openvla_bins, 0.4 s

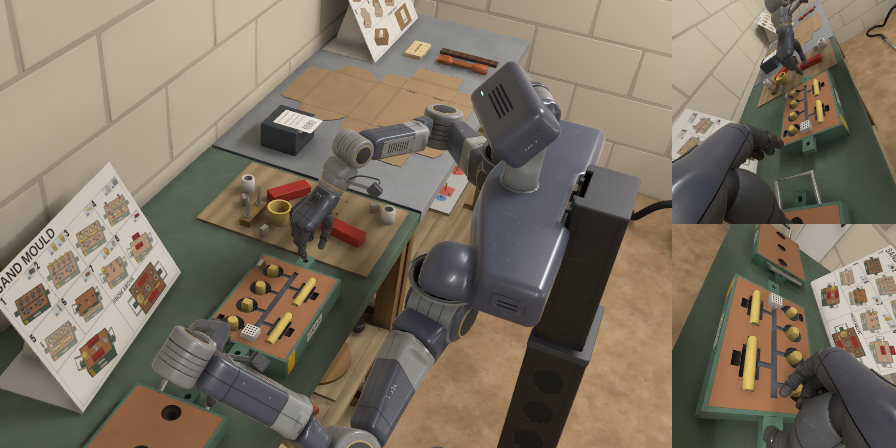R -50 54 1786, -6 78 63, -73 39 -55, 20, tips 15 22 124, 15 71 126, 7 44 74, -10 40 66, -21 39 59. L -198 241 1373, -5 67 74, -8 74 -67, 96, tips 15 12 123, 21 -106 124, 4 -106 125, -13 -107 122, -28 -104 102. Base. Camera 2109, 7 -79 -61

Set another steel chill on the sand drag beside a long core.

164 91 181 125 153 149 55 128 128 128 128 128 128 128 128 128 128 128 128 128 128 128 128 128 128 128 128 128 255 128 128 128 128 128 128 128 128 128 128 128 128 128 128 128 128 128 128
